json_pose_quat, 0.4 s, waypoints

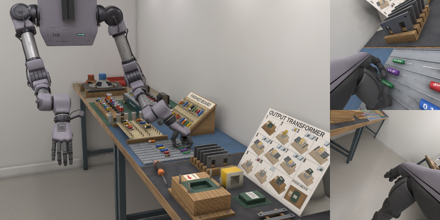R 621 -38 901, 0 -1 -100, 100 0 0, 96, tips 15 -12 123, 26 105 124, 5 106 125, -16 106 122, -40 102 103. L 408 506 808, 4 2 -100, -47 -88 -4, 10, tips 15 -29 108, 23 -65 110, 5 -43 74, -11 -40 66, -27 -38 59. Base. Camera 2176 -24 1516, -94 23 -27, 24 97 1
{"right": {"position": [0.621, -0.038, 0.901], "rotation": [0.005, 0.707, 0.707, -0.003], "gripper": 0.096, "thumb": [0.015, -0.012, 0.123], "index": [0.026, 0.105, 0.124], "middle": [0.005, 0.106, 0.125], "ring": [-0.016, 0.106, 0.122], "little": [-0.040, 0.102, 0.103]}, "left": {"position": [0.408, 0.506, 0.808], "rotation": [0.016, -0.970, 0.243, -0.015], "gripper": 0.010, "thumb": [0.015, -0.029, 0.108], "index": [0.023, -0.065, 0.110], "middle": [0.005, -0.043, 0.074], "ring": [-0.011, -0.040, 0.066], "little": [-0.027, -0.038, 0.059]}, "base": [0.000, 0.000, 0.000]}

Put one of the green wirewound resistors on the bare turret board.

{"left": {"gripper": 0.001, "thumb": [0.015, -0.034, 0.109], "index": [0.021, -0.056, 0.110], "middle": [0.005, -0.044, 0.074]}}
